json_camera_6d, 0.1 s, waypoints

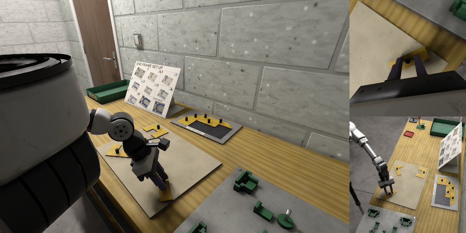R -36 202 565, 47 79 39, -3 45 -89, 32. Base. Camera 472, -3 -89 -46
{"arm": {"position": [-0.036, 0.202, 0.565], "rotation": [0.879, -0.409, -0.243, -0.034, 0.455, -0.890], "gripper": 0.032}, "base": [0.000, 0.000, 0.000]}

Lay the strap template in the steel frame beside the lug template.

{"arm": {"position": [-0.036, 0.202, 0.565], "rotation": [0.880, -0.409, -0.243, -0.035, 0.455, -0.890], "gripper": 0.000}, "base": [0.000, -0.001, 0.000]}
